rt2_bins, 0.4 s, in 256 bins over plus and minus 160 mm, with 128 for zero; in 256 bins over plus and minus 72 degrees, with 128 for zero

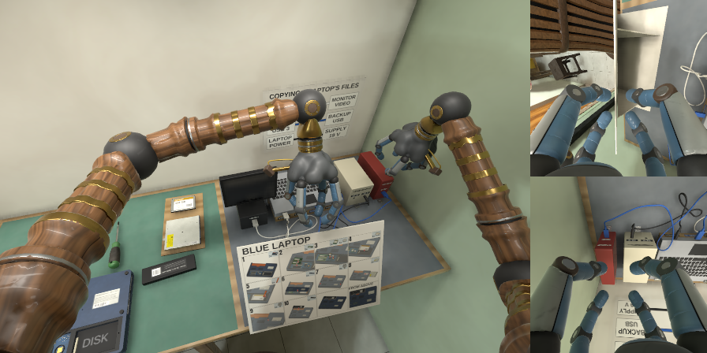R 745 -451 262, 33 2 -94, 47 86 18, 60, tips 0 -40 179, 39 0 179, 0 40 179, -40 0 179. L 490 -131 304, -49 -10 -87, 46 82 -35, 41, tips 0 31 179, 31 0 179, 0 -30 179, -31 0 179. Base. Camera 118 -3 862, 68 0 -73, 0 -100 0

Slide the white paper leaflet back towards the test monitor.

0 128 128 128 128 128 128 176 128 128 128 128 128 128 128 128 128 128 128 128 109 126 98 128 128 128 201 128 128 128 128 128 128 128 128 128 128 128 128 128 128 128
